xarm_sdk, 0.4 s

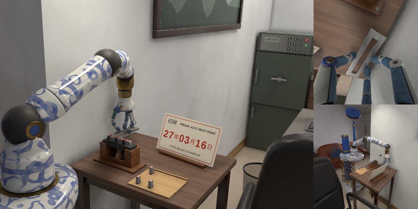R 663 54 80, 0 3 -100, 30 95 3, 37, tips 0 -34 147, 17 15 144, -17 15 144. Base. Camera -551 -672 608, 87 41 -28, 43 -90 3
arm.set_servo_cartesian([662.8, 53.7, 79.6, 178.4, -0.2, 162.4])
arm.set_gripper_position(222)
arm.move_thumb(0.0, -34.1, 146.7)
arm.move_index(16.5, 15.1, 144.0)
arm.move_middle(-17.3, 15.5, 144.0)
base.move(0.0, 0.0, 0.0)

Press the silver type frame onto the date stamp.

arm.set_servo_cartesian([634.2, 32.3, 135.5, 180.8, -1.0, 131.9])
arm.set_gripper_position(135)
arm.move_thumb(0.0, -19.1, 142.4)
arm.move_index(11.0, 6.0, 140.4)
arm.move_middle(-12.4, 5.5, 140.0)
